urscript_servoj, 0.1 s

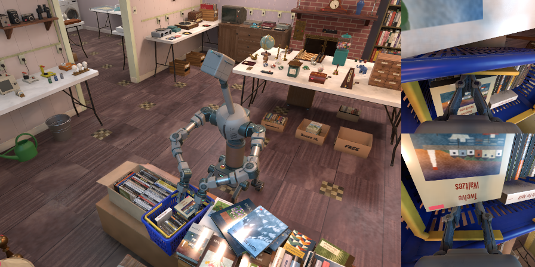R joints 102 12 -95 68 -116 71 158, 696 -41 169, 28 -4 -96, 96 -10 28, 32. L joints 104 24 -99 76 -115 61 146, 710 117 166, 34 -2 -94, 94 -7 34, 0. Torso joints 65. Base. Camera 1686 860 1637, -67 -49 -56, -59 80 0
servoj([1.7731, 0.2178, -1.6609, 1.1909, -2.0235, 1.2377, 2.7522]) # right
rq_move(170) # right
servoj([1.8085, 0.4206, -1.7358, 1.3182, -2.0140, 1.0726, 2.5488]) # left
rq_move(255) # left
set_torso([0.065])
set_base([0.000, 0.000, 0.0000])

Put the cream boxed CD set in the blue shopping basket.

servoj([1.7751, 0.2215, -1.6595, 1.1974, -2.0230, 1.2393, 2.7542]) # right
servoj([1.8120, 0.4244, -1.7342, 1.3236, -2.0118, 1.0762, 2.5481]) # left
